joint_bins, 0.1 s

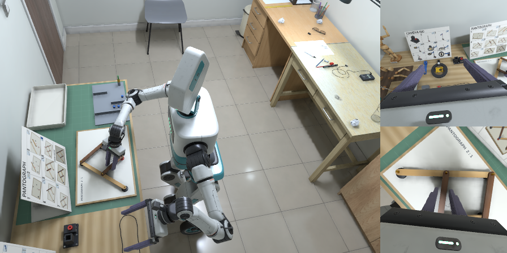R joints 61 19 -72 99 -125 84 28, 480 10 42, 23 23 -95, 70 -72 0, 36. L joints -30 65 84 124 -93 89 12, 381 503 377, 83 0 -56, 3 -100 4, 128. Torso joints 304. Base. Camera 299 891 1510, -17 -60 -78, -98 17 8

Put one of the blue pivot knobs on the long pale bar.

130 131 130 132 131 131 128 71 128 128 128 128 128 128 128 255 128 128 128 128
